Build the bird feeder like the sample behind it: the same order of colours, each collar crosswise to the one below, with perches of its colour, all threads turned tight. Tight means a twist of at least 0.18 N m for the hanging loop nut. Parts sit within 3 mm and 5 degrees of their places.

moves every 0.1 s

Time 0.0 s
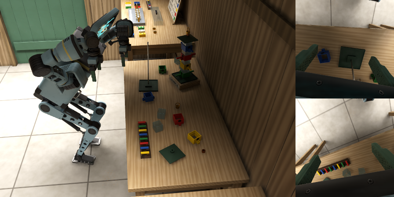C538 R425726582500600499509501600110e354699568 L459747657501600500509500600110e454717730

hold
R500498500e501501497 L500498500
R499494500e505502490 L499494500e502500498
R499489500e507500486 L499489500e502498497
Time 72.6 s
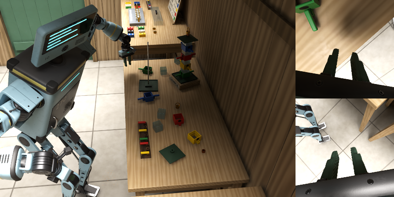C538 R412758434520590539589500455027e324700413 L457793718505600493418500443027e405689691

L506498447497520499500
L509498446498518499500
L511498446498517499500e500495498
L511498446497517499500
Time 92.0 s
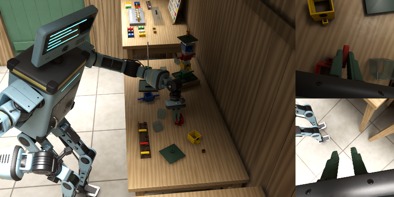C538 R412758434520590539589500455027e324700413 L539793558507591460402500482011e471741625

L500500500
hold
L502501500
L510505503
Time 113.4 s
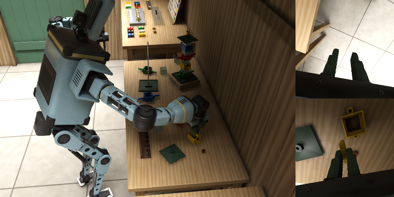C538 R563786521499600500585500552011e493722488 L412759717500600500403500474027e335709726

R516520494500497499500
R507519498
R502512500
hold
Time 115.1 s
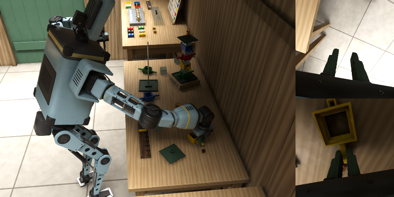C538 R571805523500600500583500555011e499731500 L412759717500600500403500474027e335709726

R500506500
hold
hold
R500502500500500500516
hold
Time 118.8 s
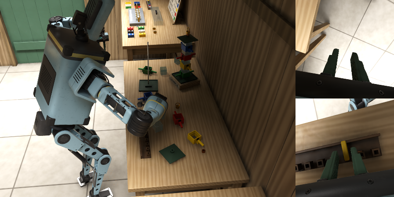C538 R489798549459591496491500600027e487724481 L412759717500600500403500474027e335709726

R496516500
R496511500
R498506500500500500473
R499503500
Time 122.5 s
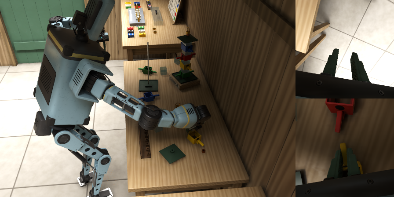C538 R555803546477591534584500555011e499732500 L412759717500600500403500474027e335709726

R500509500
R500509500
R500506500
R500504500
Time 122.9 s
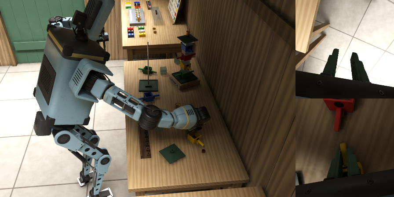C538 R555805546478591534584500555011e499733501 L412759717500600500403500474027e335709726

hold
hold
L500500499
L500501499
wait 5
L501499500
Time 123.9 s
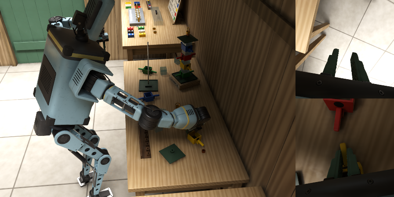C538 R555805546477591534584500555011e499733501 L412759717500600500403500474027e335709726

hold
hold
hold
hold
L501500499500498500500
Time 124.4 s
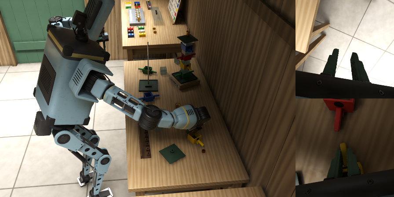C538 R555805546477591534584500555011e499733501 L412759717500600500404500474027e335709726

L501500499500495500500
L501500500500492500500
L501500500500489500500
L501500500500486500500
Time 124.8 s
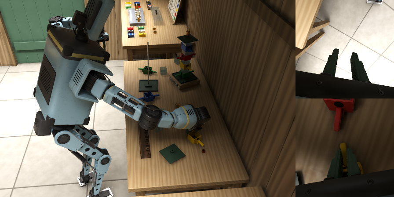C538 R555805546477591534584500555011e499733501 L412759717501600500408500460027e335709726

L501500500500483501500
L501500500500480501500
L502500499500477500500e500497501
L502500499500475500500
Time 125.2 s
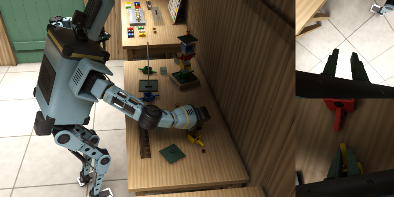C538 R555805546478591534584500555011e499733501 L412759716500600500426500433027e336709726

L501500500500474500500
L500501500500473500500
Re500502499 L501499500500472500500e499496500
L501499500500471500500
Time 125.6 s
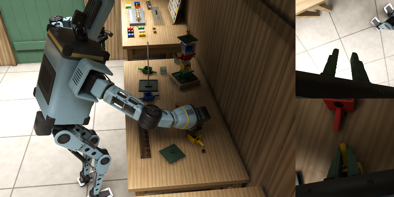C538 R556805546478591534584500555011e499733501 L412759716500600500456500410027e336708726

L501498500500467500500
L501499500500469500500
L500501500500472500500
L501500500500474500500e499498500
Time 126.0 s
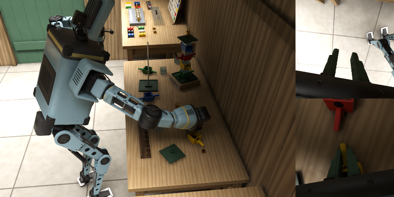C538 R556805546478591534584500555011e499733501 L412759717500600500502500400027e335708726

L501500500500475500500
L501500500500477500500
L500500500500480500500e500501501
L500500500500482500500e500500500
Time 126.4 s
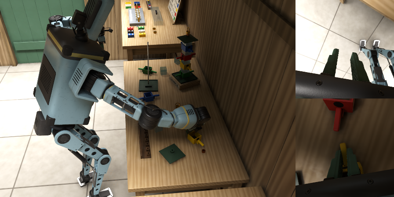C538 R556805546478591534584500555011e499733501 L412759717500600500535500406027e335707726

L500500500500485500500e500499500
L501499500500489500500e499499500
L501500500500492500500e501500501
L500500500500496500500e501499501
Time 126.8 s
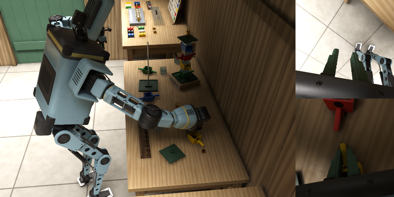C538 R556805546478591534584500555011e499733501 L412759717500600500549500413027e335707726

L500500500500499500500e500499500
Le500499501
hold
hold
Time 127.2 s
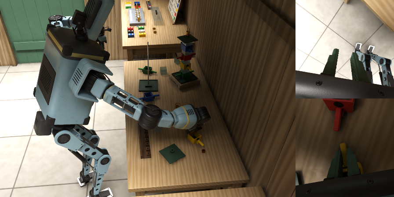C538 R556805546478591534584500555011e499733501 L412759717500600500550500413027e335707726

L501500500
L501500501500499500500
hold
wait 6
L501500499
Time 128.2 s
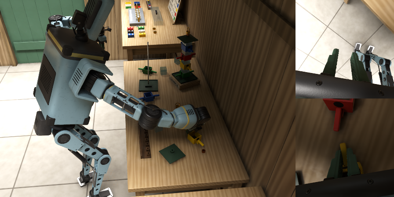C538 R556805546478591534584500555011e499733501 L412759717500600500550500414027e335707726

hold
L500500500500501500500
L500500500e500497500
Le500497501
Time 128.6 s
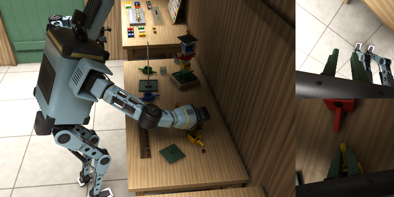C538 R556805546478591534584500555011e499733502 L412759717501600500550500413027e335706726

hold
hold
hold
R499504500500500500516 L512502498498505496540
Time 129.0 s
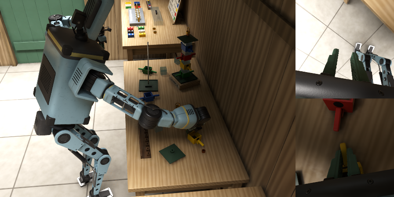C538 R556805546478591534584500555011e499733502 L412759717501600500549499413027e335706726

R499503500 L524505495494511492540
R501494498 L537508492490517489540
R503483495 L548510490487523485538
R503474492 L554511490487524481500
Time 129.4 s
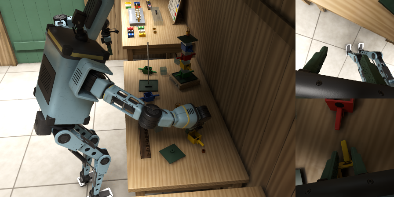C538 R556801545478591534584500555027e499731500 L430763713517597481520477405078e342707728

R499469491 L557510491488523478500
R489468492 L557509494491521476500
R477470496 L558510496493518474500
R467471500 L558510500496515473500e527514503
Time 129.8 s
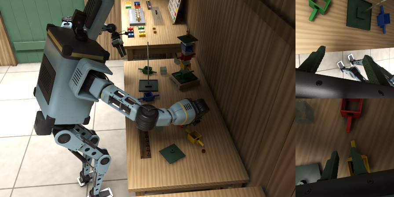C538 R550787543478591534584500555027e495725491 L455767710541582460480465408080e355712731

R460471502 L557511505499511472500e528514502
R458470503 L555513510503508472500e527519500
R457470503500499501500 L552516514506505473500
R457470503 L546517518507501475500
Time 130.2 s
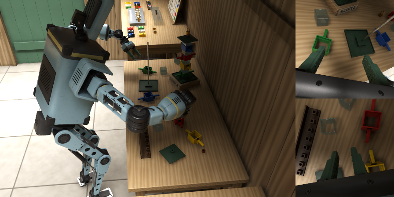C538 R531774544478592534583500555027e485715478 L479773714565562457458482411080e367720731

R457471503500500501500 L539520519508497478500
R458471503 L530523517507496483500
R460472503 L521525513504497488500
R469478502 L511526507502498493500
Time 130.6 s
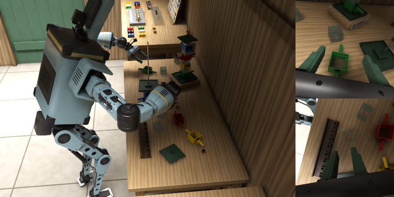C538 R514761545478592534584500555027e476706470 L491783721579549464459499409080e374733727

R479485502 L504524503
R489492501 L501515501
hold
hold
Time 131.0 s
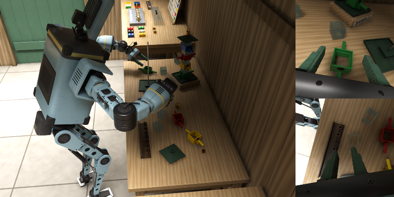C538 R509758546478591534584500555027e472703468 L491788721580548465460500408080e375738725

hold
hold
hold
L504507498
L507515496
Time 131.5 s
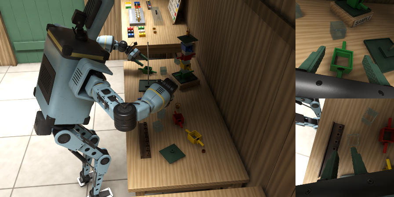C538 R510758546478591534584500555027e472703468 L492789721580548465460500408080e376739725

L509522495
L510524495
L510523495
L509520496
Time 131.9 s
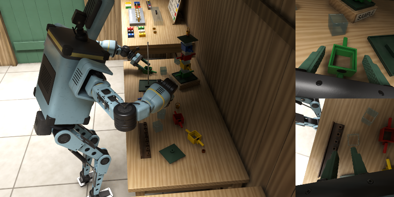C538 R510758546478591534584500555027e472703468 L496799718580548465460499408080e382745721

L506513497
L503507498501500500460
L501503500501500500460
L501502500500500500460
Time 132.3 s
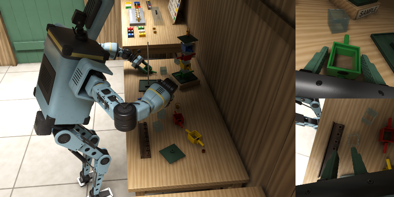C538 R510758546478591534584500555027e472703468 L498803718580549465460500408062e384748719

L500500500500500500460
L500500500500500500490
L500500500500500500490
L500498500500500500490
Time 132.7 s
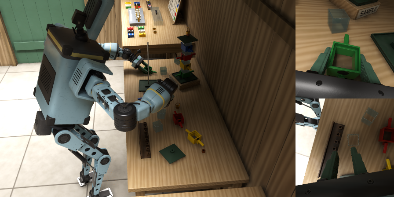C538 R510758546478591534584500555027e472703468 L498803718580549465460500408055e385748719

L500489500
L500478500
L500467500500500499500
L501460499499499496500
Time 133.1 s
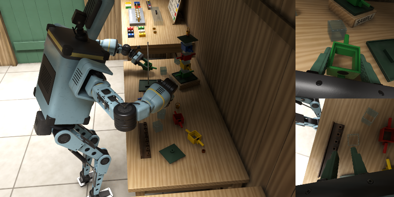C538 R510758546477591534584500555027e472703468 L498792718581547465460501408055e382743722

L502457497498497490500
L502456495498495484500
L501456494498493482500
L501456494497492483500
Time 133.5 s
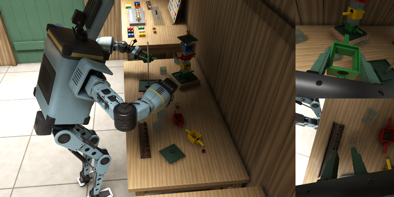C538 R510758546477591534584500555027e472703468 L499773715592527472469506405055e374742724

L501460495497492486500
L502464496497493488500
L501468496498493491500
L501472496498493493500
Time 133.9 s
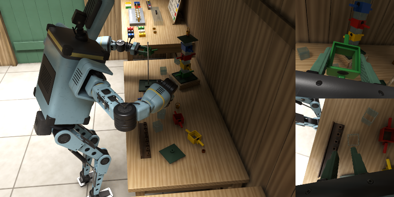C538 R510758546477591534584500555027e472703468 L499757713598510482481506402055e369743723

L501472496497494494500
L501475496497495495500
L501480497498495496500
L500486498499496498500
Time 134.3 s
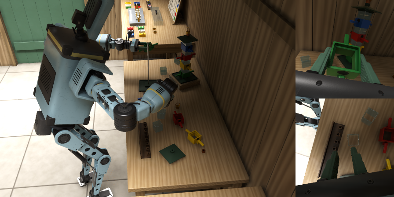C538 R510758546478591534584500555027e472703468 L500748712599503490489503401055e369739725

L500489498499498499500
L500490499499498499500
L500494499
L500497499500499500500
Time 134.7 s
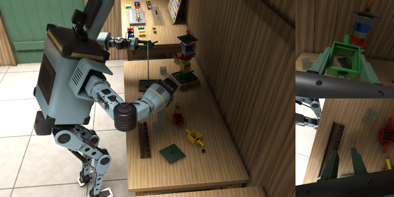C538 R510758546477591534584500555027e472703468 L500744712600502492492502400055e369735727

L500497499
L500497500499499500500
L500497499
L500496499
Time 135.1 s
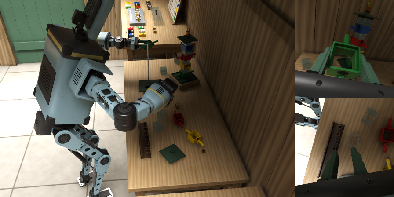C538 R510758546477591534584500555027e473703468 L500743711600502493493501400055e369733728

L500496500500499500500e500498501
L500496500e501497501
L500495499499499500500e501496501
L500495499499499500500e501496501
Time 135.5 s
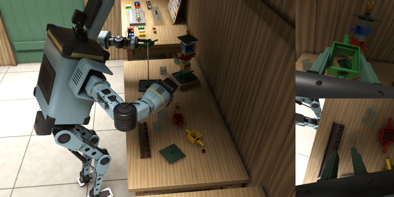C538 R510758546478591534584500555027e472703468 L500741711600502495495500400055e369732728

L500497499e501496501
L500496499500499500500e501496501
L500495499
L500496499500499500500
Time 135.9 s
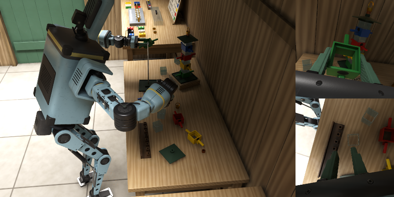C538 R510758546478591534584500555027e472703468 L500739711600502496496500400055e370730729

L500495499499498500500
L500494499
L500493498500499500500
L501492499500498500500
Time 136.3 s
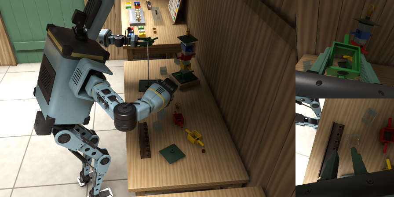C538 R510758546477591534584500555027e473703468 L500736710600502499499500400055e370728729

L501491498499498501500
L500490498499498501500
L499491498499498501500
L500493498
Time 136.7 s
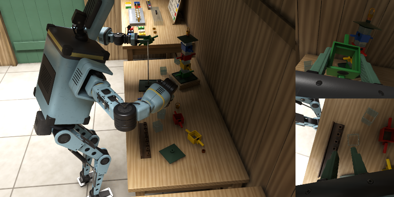C538 R510758546477591534584500555027e473703468 L500732709600503502502498400055e371724730

L500492498499499501500
L500491498499498502500
L500491498499498502500
L500491497499499503500
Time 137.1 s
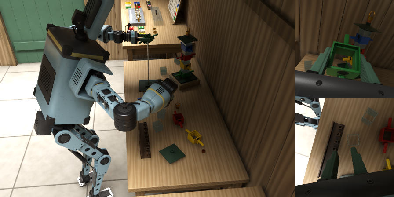C538 R510758546477591534584500555027e473703468 L500729708600506504504497400055e372720731

L500487496499499504500
L500482496498498506500
L500480494498498508500
L500478492499499510500
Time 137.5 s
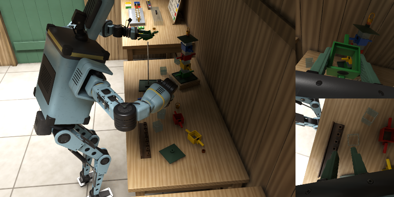C538 R510758546478591534584500555027e473703468 L500721706598516506507495400055e374710732

L500478491500501513500
L500478490501503515500
L499479490501504516500
L499480490501505516500
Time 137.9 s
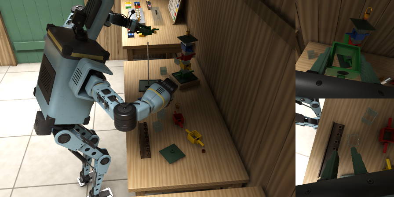C538 R510758546477591534584500555027e473703468 L500711703593538503504498400055e376691730

L499484485501505513500
L499490479501504509500
L500496471501502505500
L501499462500501502500
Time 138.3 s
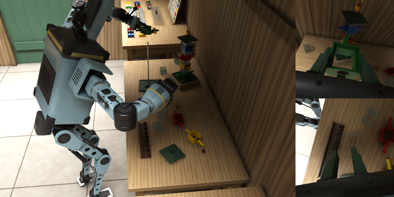C538 R510758546477591534584500555027e473703468 L499708692587548499499500400055e381681727

L502501456
L502502456e523491491
L501501463
L500501472
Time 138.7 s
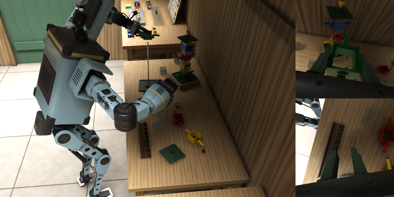C538 R510758546477591534584500555027e473703468 L500708674587548499499500400055e390677723

L500501484
hold
hold
L500499500
L500501500
